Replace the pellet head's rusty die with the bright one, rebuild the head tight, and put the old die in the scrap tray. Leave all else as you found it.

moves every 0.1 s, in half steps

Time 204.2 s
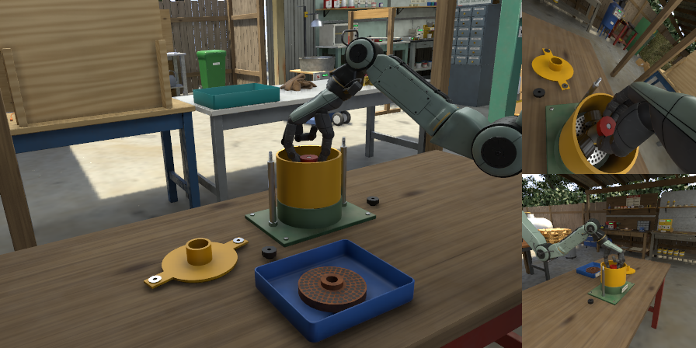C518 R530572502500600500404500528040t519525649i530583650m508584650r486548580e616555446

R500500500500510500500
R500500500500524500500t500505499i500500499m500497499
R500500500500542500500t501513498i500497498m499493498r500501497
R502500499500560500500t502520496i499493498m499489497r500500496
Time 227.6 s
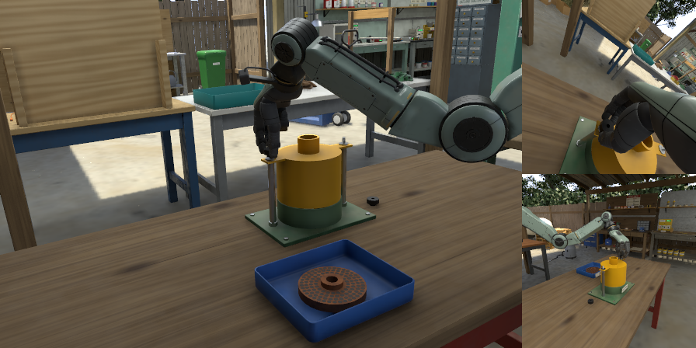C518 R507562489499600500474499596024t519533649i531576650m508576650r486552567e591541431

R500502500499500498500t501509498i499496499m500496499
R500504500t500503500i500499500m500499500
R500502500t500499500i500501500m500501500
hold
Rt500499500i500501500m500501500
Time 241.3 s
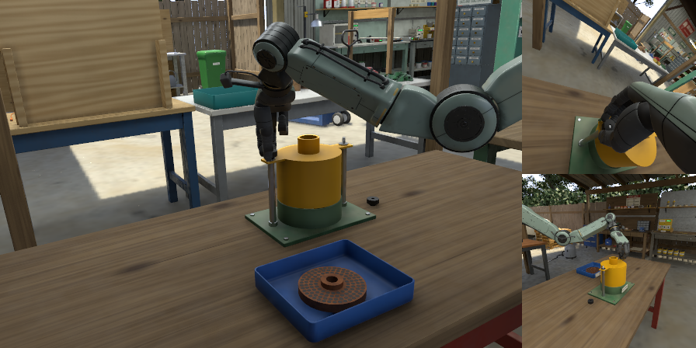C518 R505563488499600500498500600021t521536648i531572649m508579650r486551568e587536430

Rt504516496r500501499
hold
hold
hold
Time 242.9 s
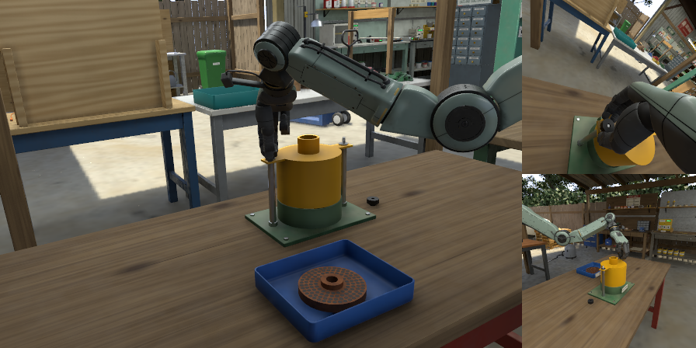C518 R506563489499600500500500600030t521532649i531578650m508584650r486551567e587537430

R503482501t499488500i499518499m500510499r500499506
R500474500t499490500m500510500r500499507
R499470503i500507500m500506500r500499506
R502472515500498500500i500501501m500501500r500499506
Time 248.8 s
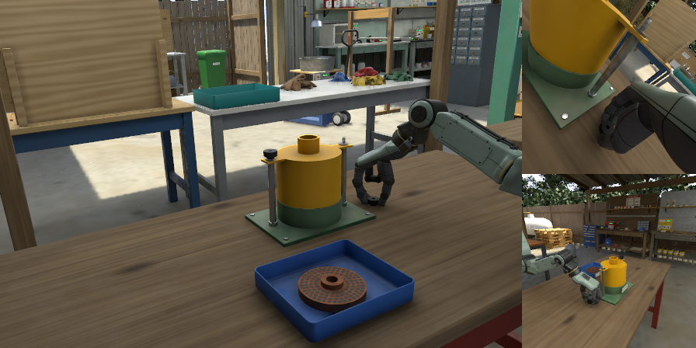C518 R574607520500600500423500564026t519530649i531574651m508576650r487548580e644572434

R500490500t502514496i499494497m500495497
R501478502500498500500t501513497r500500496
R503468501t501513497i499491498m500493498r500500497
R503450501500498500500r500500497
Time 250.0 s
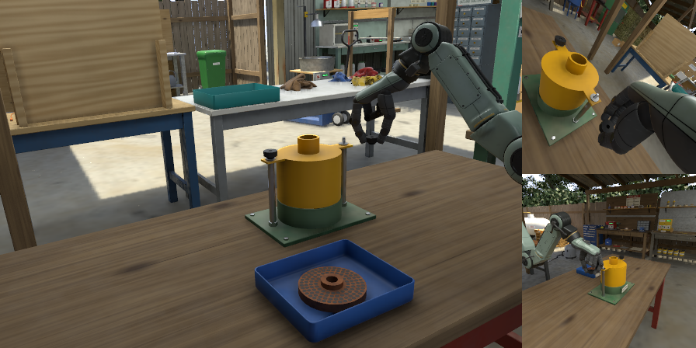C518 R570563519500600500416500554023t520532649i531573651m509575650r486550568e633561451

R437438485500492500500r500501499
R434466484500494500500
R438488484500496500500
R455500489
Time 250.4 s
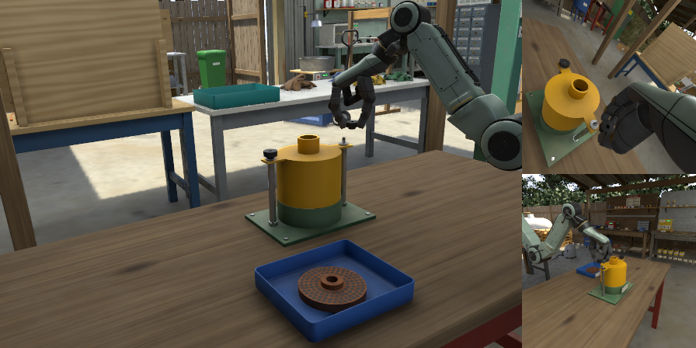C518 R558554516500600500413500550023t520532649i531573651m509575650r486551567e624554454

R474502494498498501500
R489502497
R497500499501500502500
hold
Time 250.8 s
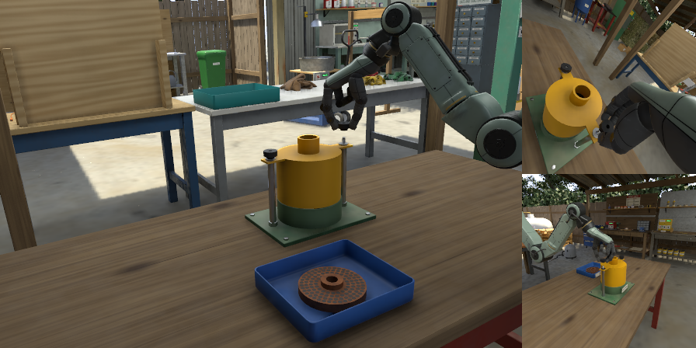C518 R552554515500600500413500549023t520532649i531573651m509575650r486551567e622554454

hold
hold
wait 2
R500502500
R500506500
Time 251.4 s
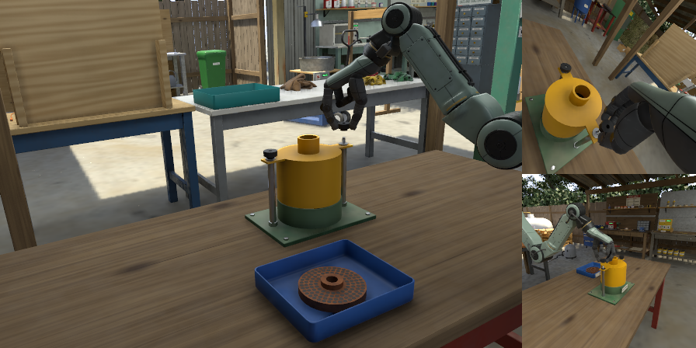C518 R552555515500600500413500549023t520532649i531573651m509575650r486551567e622554454

R502512499
R502516499
R500518500
R500518500
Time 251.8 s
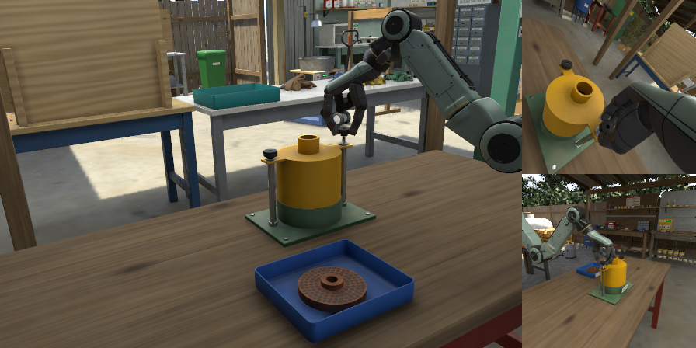C518 R553558515500600500413500549023t520532649i531573651m509575650r486551567e623555453

R500518500
R500518500
R500514500
R500508500
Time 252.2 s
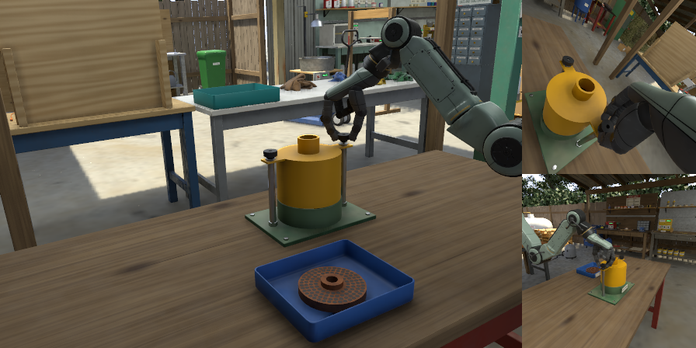C518 R553562515500600500413500549023t520532649i531573651m509575650r486551567e624557451

R500502500500506500500
R502502499500514500500
R500502500500530500500
R500500500499548498500
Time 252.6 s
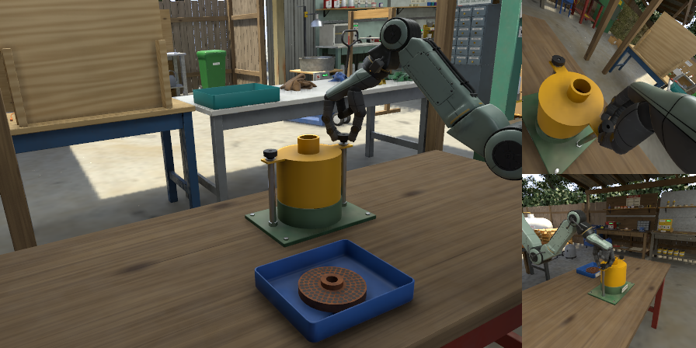C518 R553562515499600500423500564023t520532649i531573651m509575650r486551567e624558449

R500502500501560497500
R500502500502566499500
R502500499502568499500
R502502499500562500500
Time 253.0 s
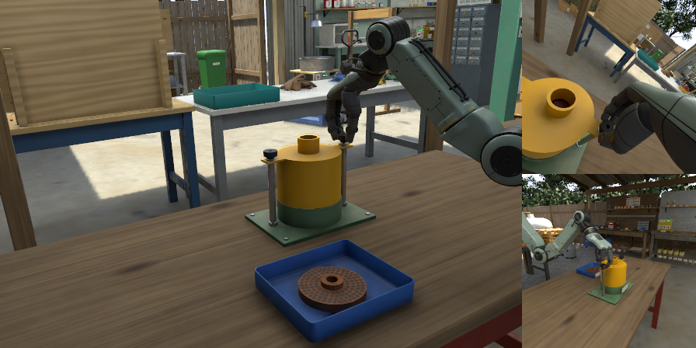C518 R553562515499600500463500593023t519532649i531573651m509575650r486551567e619558444

R499502498500538500500
R499500498501514497500
hold
hold
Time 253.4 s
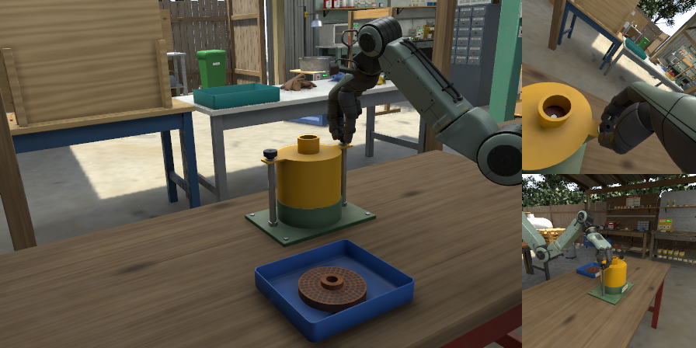C518 R553562515500600500474500597023t519532649i531573651m509575650r486551567e617557443

Rt503510498i499494498m499496498
R502502499t501503499i499498499m500498499
Rt500499500i500501500m500501500
hold
Rt500499500i500501500m500501500
R494502497t500499500
R464502488t500497500i500503500m500503500
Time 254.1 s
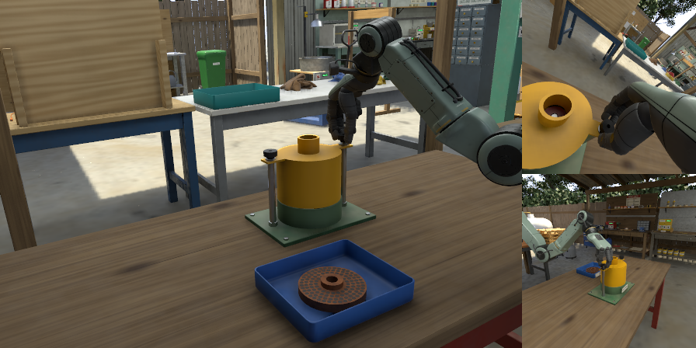C518 R552562515500600500474500596027t519530649i532576651m509578650r486551567e616557442

R442500478500498500500t500496500i500504500m500504500
R484500468500490500500t500497500m500503499
R547500469500484500500t501500500i500503500r500498504
R583498504499482503500t500503500i499504499m500501500r500497507
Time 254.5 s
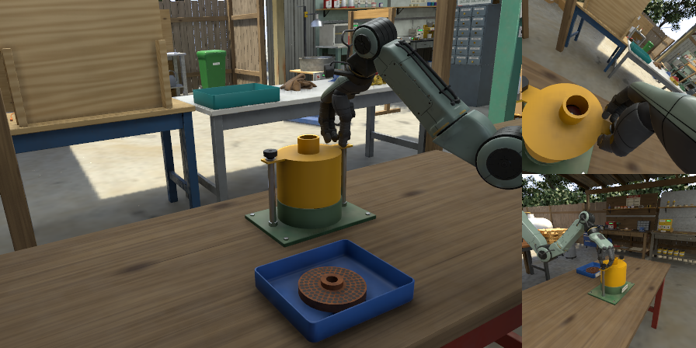C518 R549562509500600501467499594039t519527649i532579651m510590652r487551568e617559440

R589500544498482501500m498491498r500499506
R550504561499482498500m497483497r500500504
R497502557499482498500t500501500i497490499m499494499r500500502
R442498523499482498500m500499500r500499503
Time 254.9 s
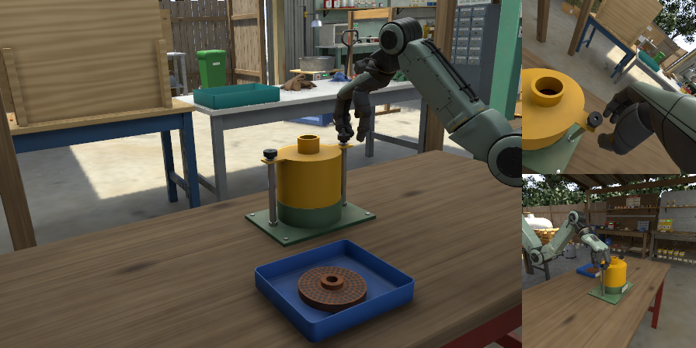C518 R560562519500600500455500589033t519530649i531584650m508581650r487549574e623559446

R415500484500482500500i500499500r500499504
R433500446501482502500m500502500
R463500427501482502500t514511500m500501500
R513502447501482502500t511514499
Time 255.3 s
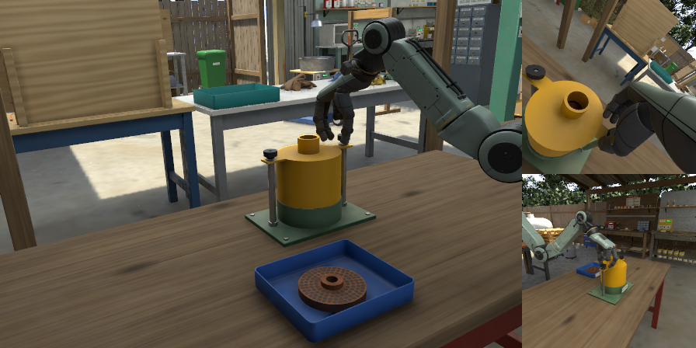C518 R546562511500600500441500581035t518528649i531582650m508581650r487548578e618557444

R563502485501482502500t502504500r500500501
R579500534498480501500t499500500
R570502571497482499500
R526504575499484498500m497485496
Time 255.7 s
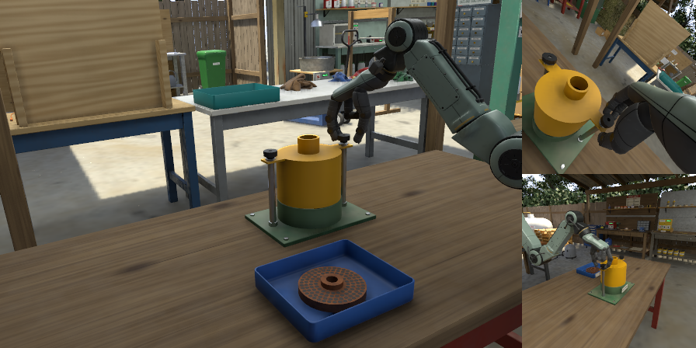C518 R558562515499600500429499570037t520532648i533591651m509585651r487548579e626560447

R477502554499484498500i498489498m499494498
R439498502500482500500i500496499m500499500
R428498453502482499500i500499500
R457498423500480500500m500502501
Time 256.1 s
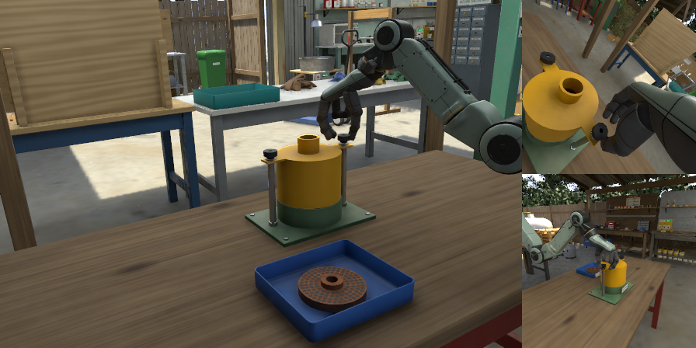C518 R550563518501600500420501560039t507523648i531580649m508580649r487548579e622555451

R491500418499480503500t514509501
R531502457501482502500t511512499m500501500
R564500508500482500500t502503500r500500501
R561500560498482501500t499500500
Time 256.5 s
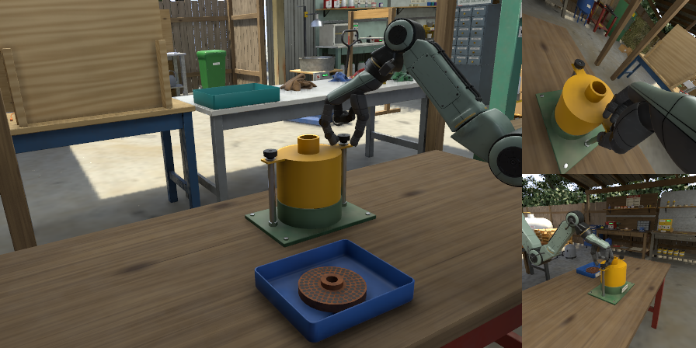C518 R553562508500600501411499546034t522532648i531581650m509588651r487548579e626560447

R540502592497482499500m499493498
R498504579499484498500m498486497
R462502542499484498500i498491499m500495499
R444498478500482500500m500499500
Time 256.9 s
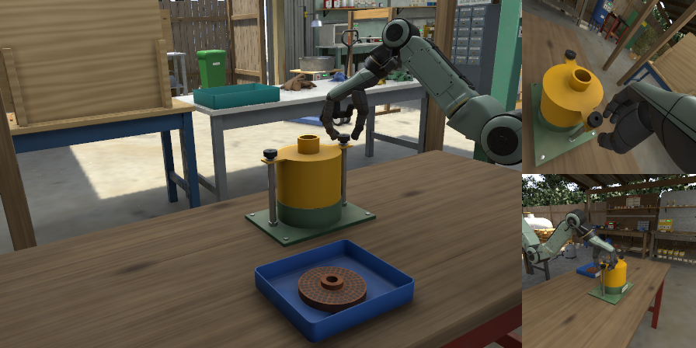C518 R554563523500600499406500533031t520531649i531581650m508580649r487548580e625552458

R449498430503482501500i500499500m500501501
R484498415i500501500
R516500422t513510500i500501500
R541502470500500500500t509512499
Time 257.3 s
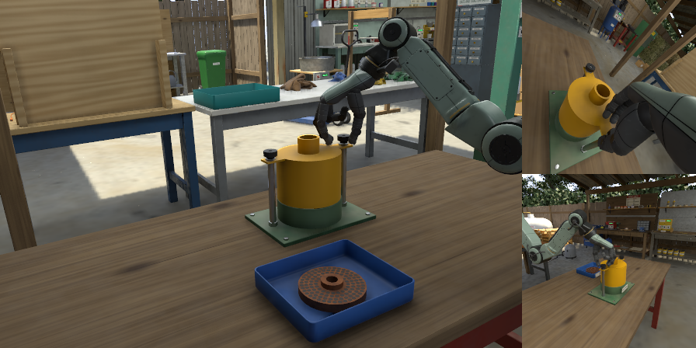C518 R549562509500600501403500525036t517526649i531581650m508581650r487548580e624557451

R555502524t502503500
R546500573t499500500
R522502597m499494498
R489504575m498487497
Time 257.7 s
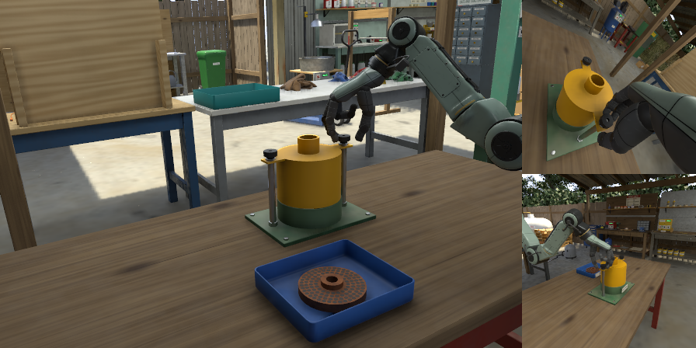C518 R556562515499600500403499524038t520532649i533589651m509588652r487548580e627554457

R461502533i498491499m500496499
R446498473m500499500
R452498426i500499500m500501500
R486500414i500501500
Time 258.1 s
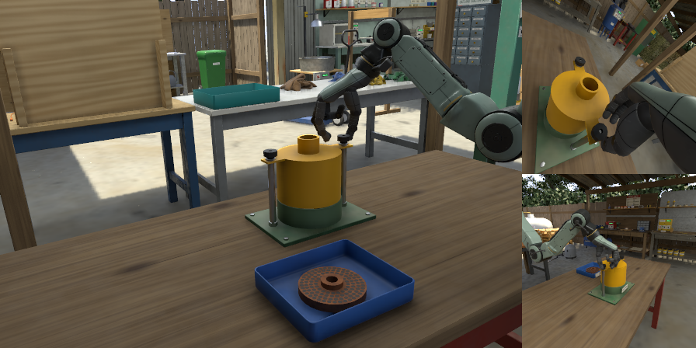C518 R549563517501600501403500525039t506522648i530580650m508580650r487548580e623552456

R514500419t515509500
R512502452t511512499
R503502485t502503500
Rt499500500
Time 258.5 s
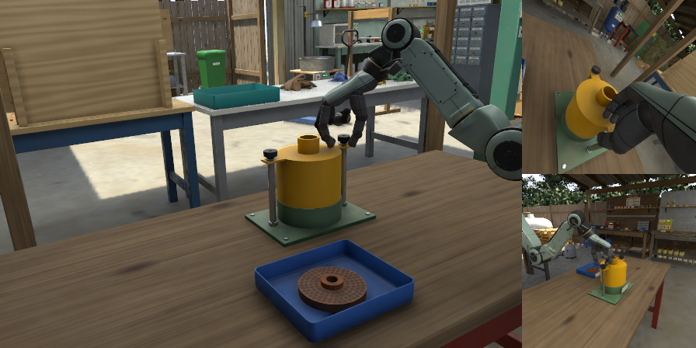C518 R550563505500600501403500525031t522532648i531582650m508581650r487548580e624558449

R505500504
R509498504
R530498517
R550500541t499500500
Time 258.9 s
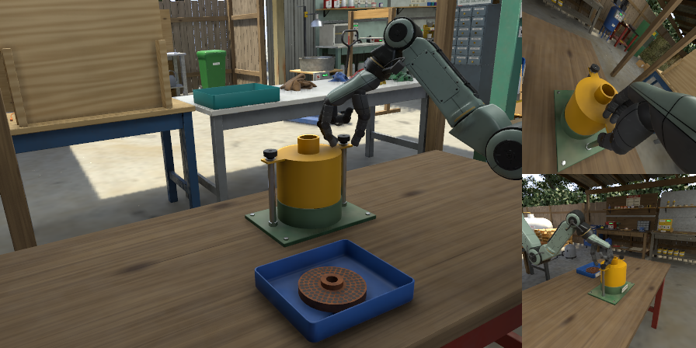C518 R553563507500600501403500525032t520531649i531582650m508581650r487548580e626558451

R539502570
R520504592
R489506575m498486497
R460504536i498490498m500496499
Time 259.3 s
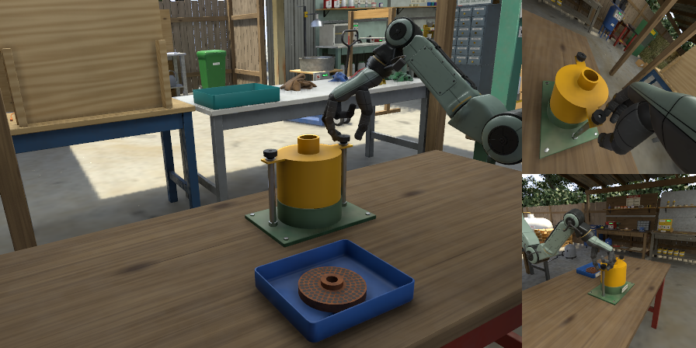C518 R556563522500600500403500525033t519531649i531584650m508581650r487548580e627552459

R443498472i500497499m500499500
R448498424m500501500
R485500412i500501500
R517500419t514510500m500501500
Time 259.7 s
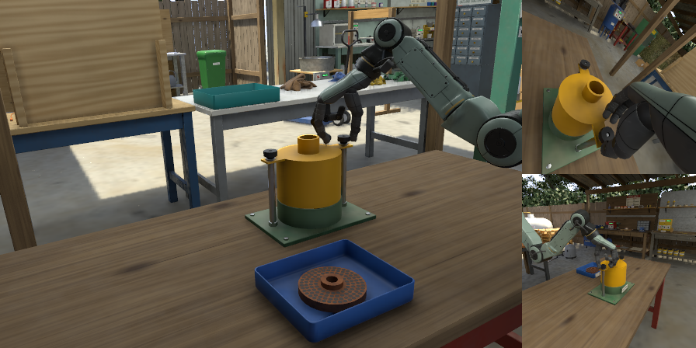C518 R549563512500600500403500525040t512522649i531581649m508581649r487548580e623555453

R541502470t511512499
R555502524t502503500
R544500570t499500500
R520504594
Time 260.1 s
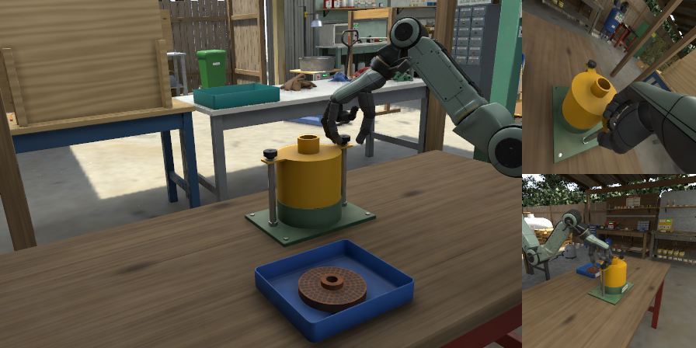C518 R556563513499600501403499524038t521532649i531584650m510593652r487548580e628556454

R489506575m498486497
R460502536i498491499m499496499
R444498474m500499500
R449498425i500499500m500501500
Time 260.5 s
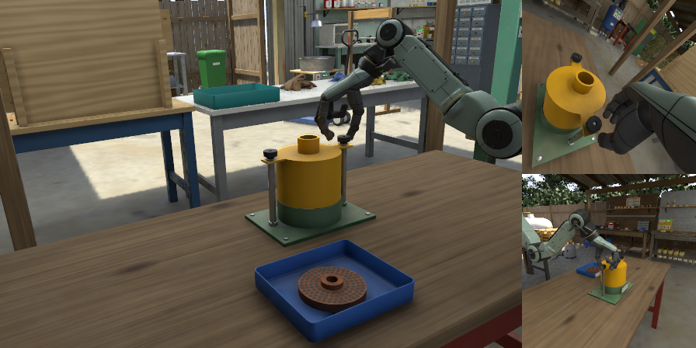C518 R550563521500600500403500525031t518531648i530581650m508580649r487548580e623551459

R485500412
R517502419t514509500i500501500m500501500
R540502468t510512499
R555502524t502503500
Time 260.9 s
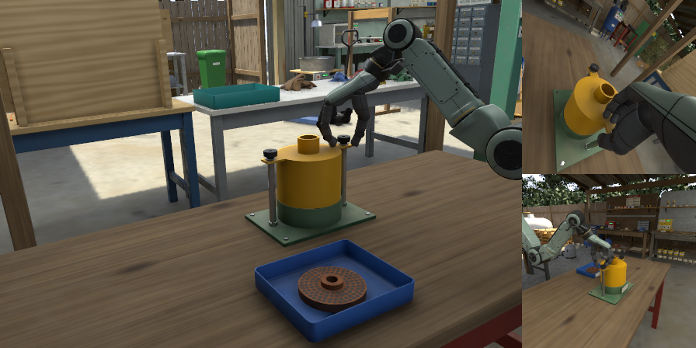C518 R553563507500600501403500525031t521531648i530581650m508581649r487548580e626558450

R543500572t499500500
R521502596
R487504576m498486497
R461502540i498491499m500495499
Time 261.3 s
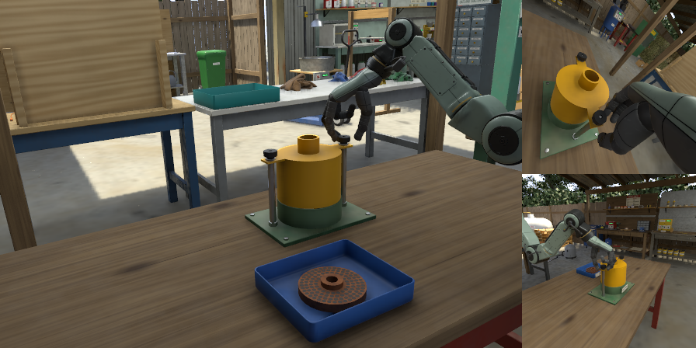C518 R556563522500600500403500524033t520531648i531584650m508582649r487548580e626552459

R447498475m500499500
R452498426i500499500
R483500413
R516502418t515505501i500501500m500501500
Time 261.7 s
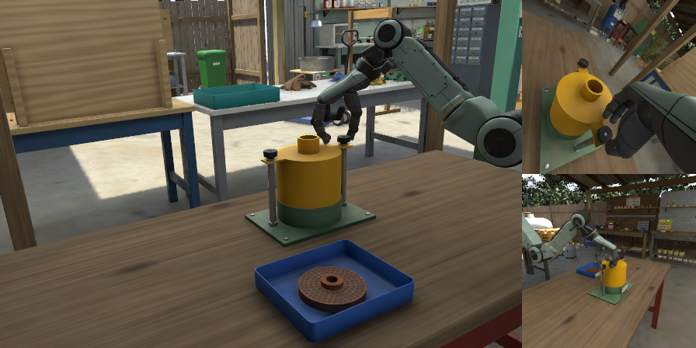C518 R549563514500600501403500525039t501523647i531581650m508581649r487548580e623554454

R539500455t522509501
R553500516t507504500
R541502569t500501500
R522504600
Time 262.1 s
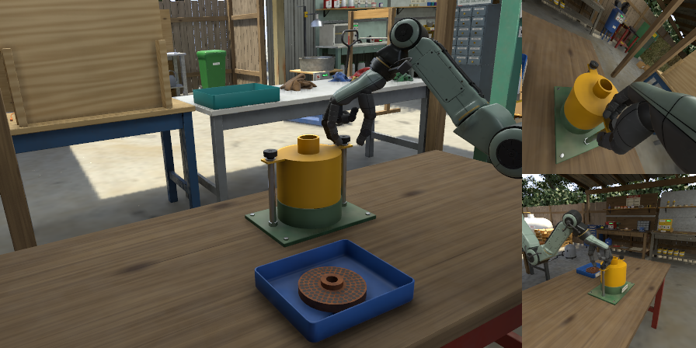C518 R556563511499600501403499523037t522532648i531582650m511592652r487548580e628557453

R491504587t497499500m497487498
R467500544i497492499m499494499
R473498481m500499500
R493498439i500499500m500501500
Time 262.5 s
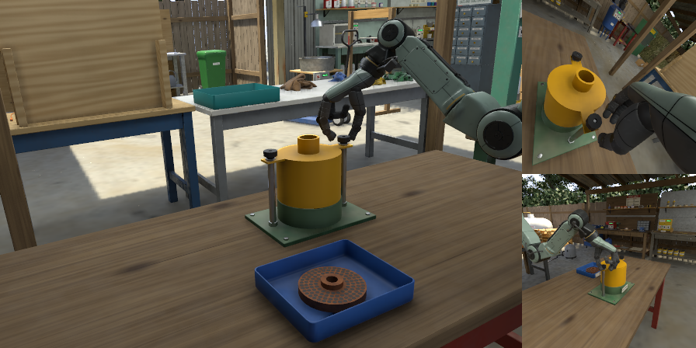C518 R553564523500600499403500525031t519531648i531582650m508580650r487548580e625552459

R502498451
hold
hold
hold
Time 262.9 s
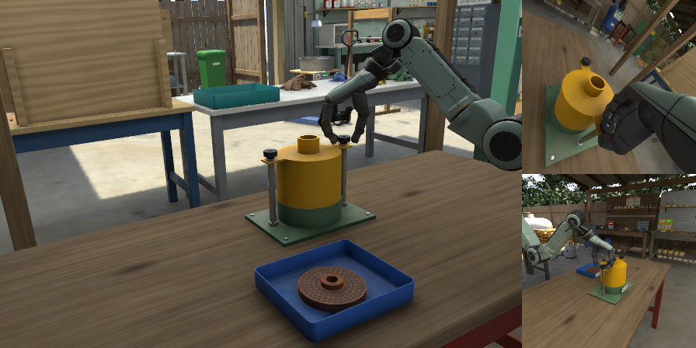C518 R553563515500600500403500525032t519531648i531581650m508581650r487548580e626555455

hold
hold
R499500498
R499500498
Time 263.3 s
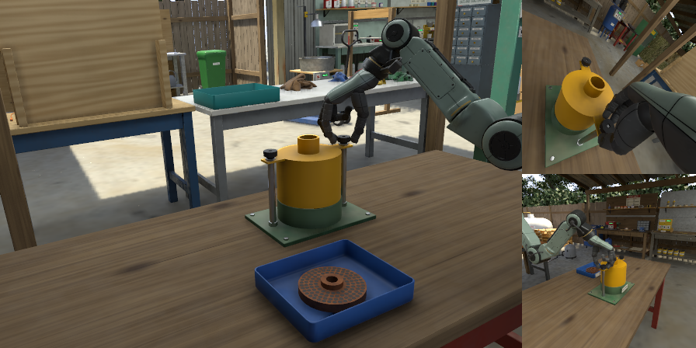C518 R553563515500600500403500525032t519530648i531581650m508581650r487548580e625555455

hold
hold
R500500500500502500500t500503500i500497500m500497500
Rt500504500i500496500m500495500
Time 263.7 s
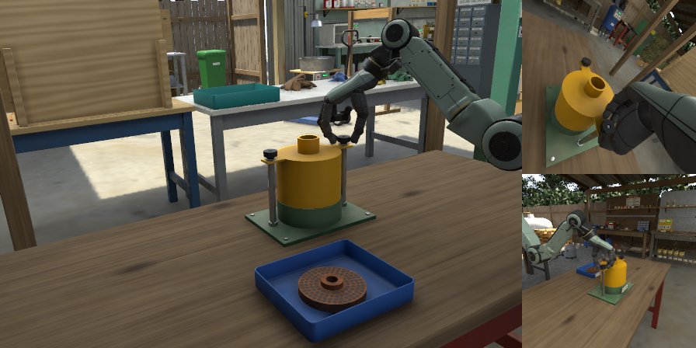C518 R553563514500600500403500525032t519531648i531581650m508581650r487548580e625555455

R500500500500504500500t500504500i500495500
R500498500500506500500t500499500i500495500m500495500
R500500500500506500500i500495500m500501500
R500500500500510500500t501504499i500499499m500498499
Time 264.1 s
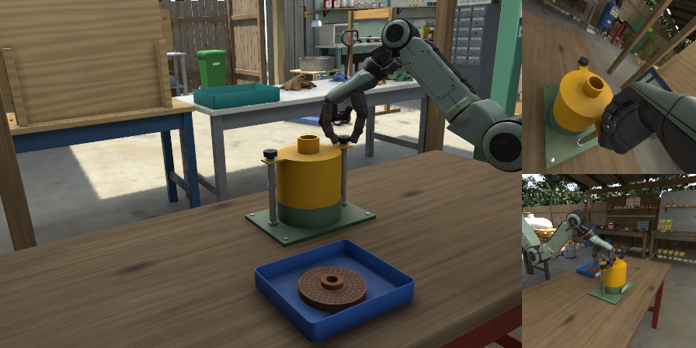C518 R553563515500600500404500529027t519531649i531576650m508578650r487548580e625555454

R502500499500524500500t501512498i499497499m500495498r500500497
R502500499500542500500t502517496i499494498m499492497r500500496
R499500498500562500500t502512497i499494498m499493497
R500500500500578500500t503512497i499494498m499492497r500500496
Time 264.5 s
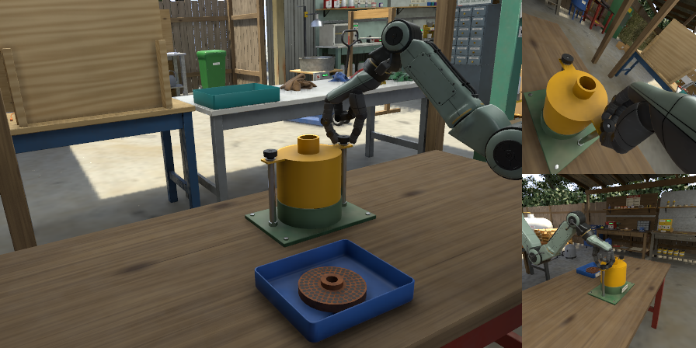C518 R553563514500600499418500558023t516534648i531574650m508578650r487548576e625558449

R500500500502586499500t506514497i498494498m500491497
R501498502502590499500t509516496i498493498m500489496r500500497
R501498502501590497500t511517496r500501497
R505500504501588497500i499495499m499486495r500501497
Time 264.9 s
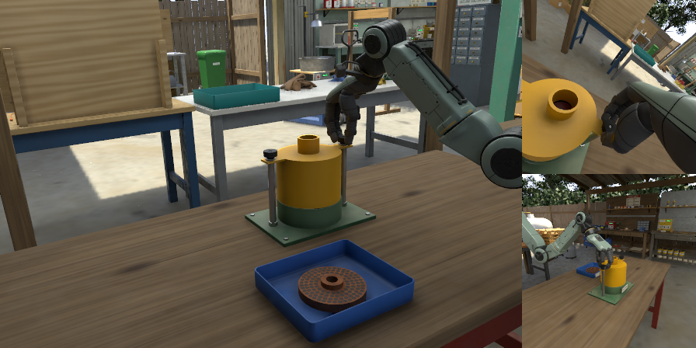C518 R552563514499600500471500596022t515535648i531572649m509580650r487549573e617558442

R508498502502562499500i499497499r500501497
R510498501501528497500t506515496r500501497
R510498501499508498500
hold
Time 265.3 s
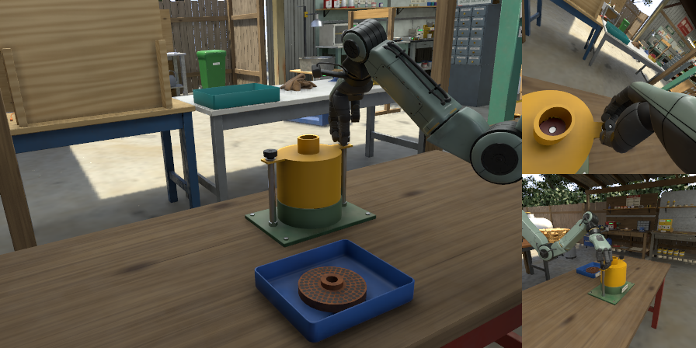C518 R551563514500600501499499600021t518536648i531571649m509580651r487550569e613556441

Rt505513497m498486495r500501499
R510500501t502506499i499499500m499494498
Rt499500500i500499500m501500500r500500501
Rt500499500i500501500m501501500r500499501
Rm500501500
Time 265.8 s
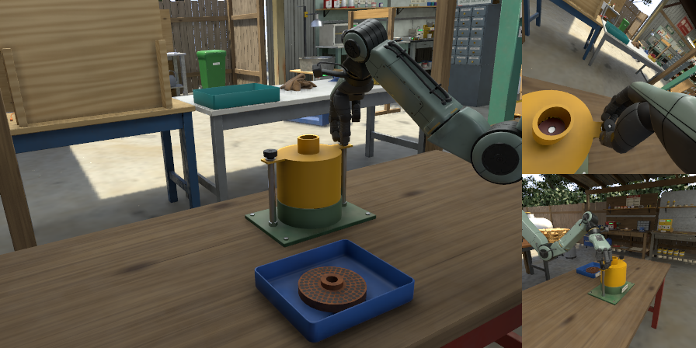C518 R552563514499600501499499600024t518534648i532573649m510582651r487550569e613556441

Rt500499500i499501500m499501500
Rt500499500i499501500m500502500
Rt500494500i499507500m500505500r500500501
Rt501490500i500514500m500507499r500499505
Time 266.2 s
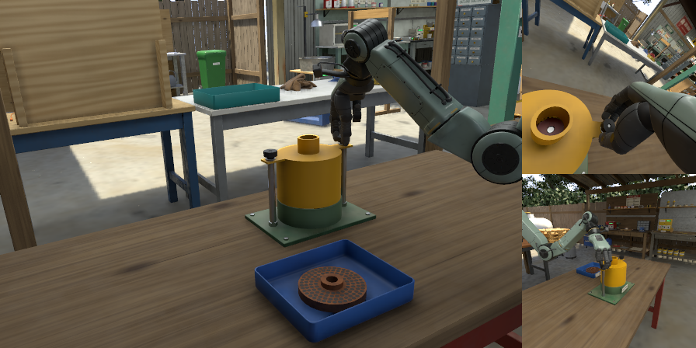C518 R552563514500600500500500600032t518531648i531578649m509585651r487550570e613556441

R505494502t501488500i500519499m499509499r500499507
R500486500t501488500i499517500m499509499r500499507
R497476499t500489500i499512500m499510499r500499505
R500468500t500491500i499506501m500507500r500500504
